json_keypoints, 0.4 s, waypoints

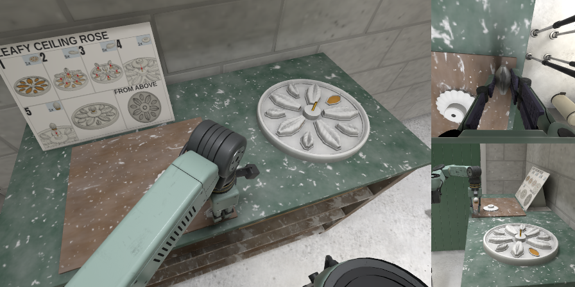R 477 95 42, 0 0 -100, -100 -8 0, 29. Base. Camera 296 145 553, 57 -15 -80, -29 -96 -2
{"arm": {"points": [477.4, 95.1, 161.6, 501.9, 97.2, 41.6, 453.0, 93.5, 41.6]}, "base": [0.0, 0.0, 0.000]}

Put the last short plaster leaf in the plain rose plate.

{"arm": {"points": [494.4, 61.7, 228.5, 505.2, 62.7, 108.5, 484.1, 61.2, 108.5]}, "base": [-0.5, 0.4, 0.000]}
